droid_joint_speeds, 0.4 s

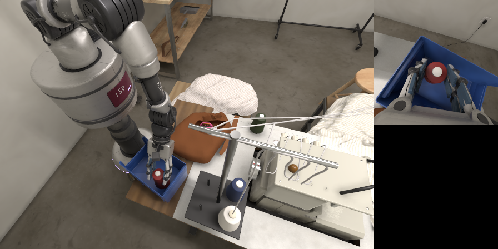R joints 15 70 107 -102 32 -7, 423 -247 100, 2 -55 -84, -100 -3 0, 52. Torso joints 216. Camera 667 -420 810, -26 50 -83, 93 36 -8

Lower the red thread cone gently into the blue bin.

[0.00, 0.08, -0.06, -0.03, 0.00, 0.03, 0.65, 0.000]
